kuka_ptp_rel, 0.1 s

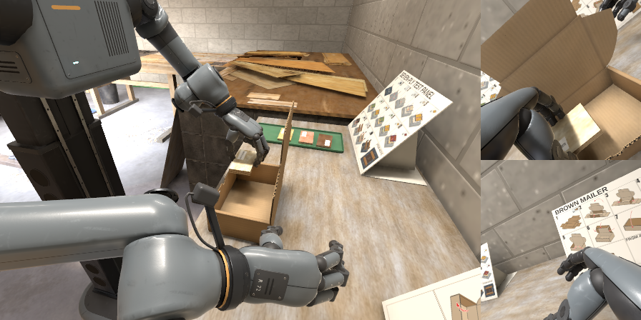R joints 11 60 -32 104 77 -13 50, 605 -208 154, 20 86 -47, 97 -22 0, 70, tips 17 4 124, 28 90 125, 6 90 125, -16 90 121. L joints 17 38 -58 126 -1 -86 69, 446 60 120, 0 0 -100, -100 2 0, 51, tips 16 -9 123, 26 -77 124, 6 -76 125, -13 -42 57. Torso joints 735. Base. Camera 572 -460 454, -22 82 -53, 96 26 0

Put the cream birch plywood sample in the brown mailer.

R: PTP_REL {A1 -0.09, A2 -0.07, A3 0.05, A4 0.07, A5 -0.30, A6 -0.02, A7 0.18}
R: GRIP(69.7)
L: PTP_REL {A1 1.27, A2 -2.34, A3 -0.88, A4 -1.86, A5 -0.39, A6 -0.78, A7 0.42}
L: GRIP(36.7)
